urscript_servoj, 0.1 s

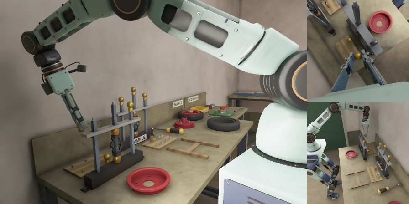R joints -38 55 -25 54 3 84 119, 596 201 205, -5 -34 -94, -99 15 0, 25. Torso joints 391. Base. Camera -63 459 369, 73 -67 -15, -68 -74 -3
servoj([-0.6701, 0.9542, -0.4449, 0.9480, 0.0572, 1.4698, 2.0801])
rq_move(208)
set_torso([0.391])
set_base([0.000, 0.000, 0.0000])

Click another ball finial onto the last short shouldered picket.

servoj([-0.6945, 0.8543, -0.4565, 1.0005, 0.0340, 1.5177, 2.0514])
rq_move(255)
set_base([0.000, 0.000, -0.0001])
